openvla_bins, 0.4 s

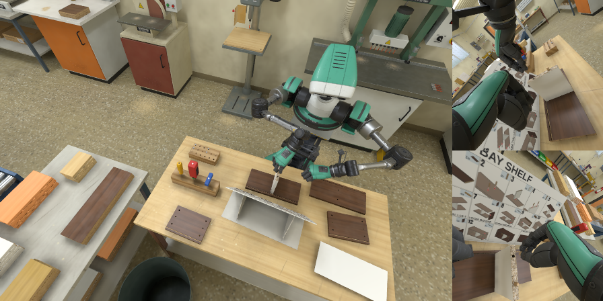R 277 101 1171, -4 59 80, -77 50 -40, 0, tips 15 41 125, 24 52 125, 6 54 126, -10 41 62, -21 40 56. L 404 134 1169, -33 52 79, 93 33 17, 0, tips 21 -44 80, 18 -48 125, 6 -44 74, -10 -41 66, -22 -39 60. Base. Camera 1209, 3 -60 -80

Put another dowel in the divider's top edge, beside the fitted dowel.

129 134 135 128 128 128 0 128 128 128 128 128 128 128 128 128 128 128 128 128 128 128 128 128 128 128 128 128 0 128 128 128 128 128 128 128 128 128 128 128 128 128 128 128 128 128 128
